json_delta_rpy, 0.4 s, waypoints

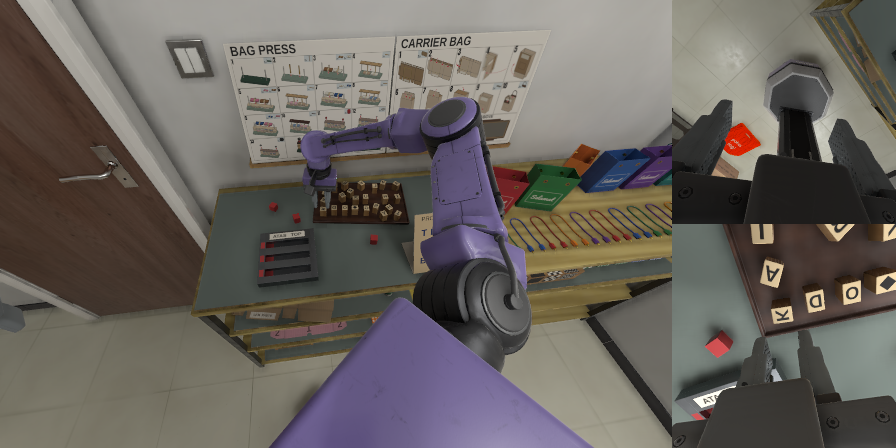R 531 -435 91, -1 0 -100, -77 -64 1, 28. L 427 176 406, 0 0 -100, 0 -100 0, 94. Head -46 51. Camera 103 -55 686, 44 -45 -78, -72 -69 0

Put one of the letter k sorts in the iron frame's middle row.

{"right": {"position": {"x": 10.2, "y": -13.2, "z": -48.7}, "rotation": {"roll": 0.1, "pitch": -0.8, "yaw": -2.0}}, "left": {"position": {"x": -0.3, "y": 0.6, "z": 0.0}, "rotation": {"roll": 0.0, "pitch": 0.0, "yaw": 0.1}}}
